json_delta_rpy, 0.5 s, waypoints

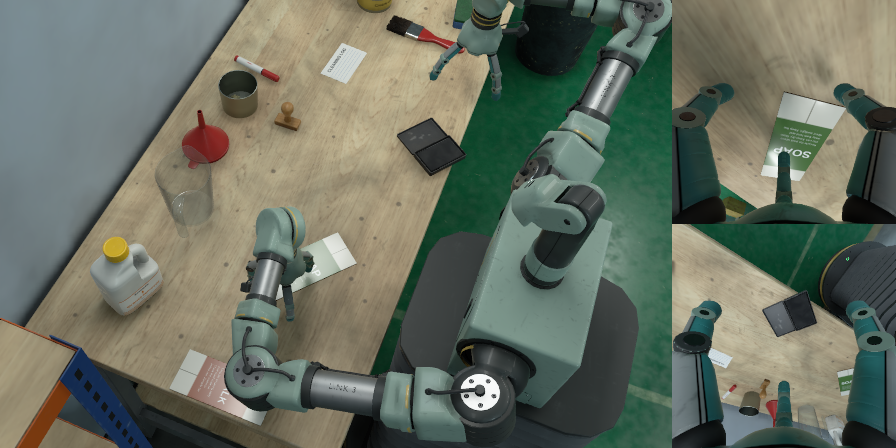R 261 -541 240, 0 0 -100, 0 100 0, 142, tips 0 -82 147, 71 41 147, -71 41 147. L 470 14 37, -1 1 -100, 100 8 -1, 121, tips 0 68 146, 59 -34 147, -59 -34 147. Camera 169 615 1401, 16 -49 -85, -93 -37 4

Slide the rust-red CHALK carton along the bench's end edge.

{"right": {"position": {"x": 0.2, "y": -0.2, "z": -0.3}, "rotation": {"roll": 0.0, "pitch": -0.1, "yaw": 0.0}}, "left": {"position": {"x": -8.5, "y": -94.5, "z": -1.8}, "rotation": {"roll": -0.4, "pitch": -0.5, "yaw": 14.6}, "thumb": {"thumb_x": 0.0, "thumb_y": 0.1, "thumb_z": 0.0}, "index": {"index_x": 0.4, "index_y": 0.3, "index_z": -0.6}, "middle": {"middle_x": 0.6, "middle_y": 0.4, "middle_z": -0.6}}}
